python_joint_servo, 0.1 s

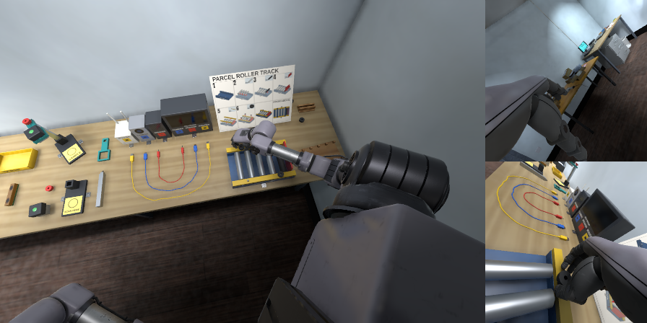R joints -13 26 95 29 -46 -7, 406 -410 78, -1 -1 -100, 99 13 -1, 32, tips 15 23 124, 23 71 125, 5 70 125, -11 40 66, -27 38 59. L joints 20 10 80 -54 -109 75, 436 495 297, -26 37 -89, 11 -91 -41, 96, tips 15 12 123, 26 -105 124, 5 -106 125, -16 -106 122, -40 -102 103. Torso joints 636. Base. Head -60 68. Camera 188 -49 924, 19 -32 -93, -87 -50 0
right.servo_j([-0.219, 0.447, 1.658, 0.505, -0.797, -0.131])
right.gripper.move(0.032)
right.move_thumb(0.015, 0.023, 0.124)
right.move_index(0.023, 0.071, 0.125)
right.move_middle(0.005, 0.070, 0.125)
right.move_ring(-0.011, 0.040, 0.066)
right.move_little(-0.027, 0.038, 0.059)
left.servo_j([0.350, 0.176, 1.394, -0.949, -1.899, 1.317])
left.gripper.move(0.096)
left.move_thumb(0.015, 0.012, 0.123)
left.move_index(0.026, -0.105, 0.124)
left.move_middle(0.005, -0.106, 0.125)
left.move_ring(-0.016, -0.106, 0.122)
left.move_little(-0.040, -0.102, 0.103)
torso.move(0.636)
base.move(0.000, 0.000, 0.000)
head.move(-1.047, 1.186)

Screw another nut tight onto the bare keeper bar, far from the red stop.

right.servo_j([-0.126, 0.568, 1.565, 1.006, -0.951, -0.785])
right.move_index(0.022, 0.071, 0.125)
right.move_ring(-0.012, 0.040, 0.066)
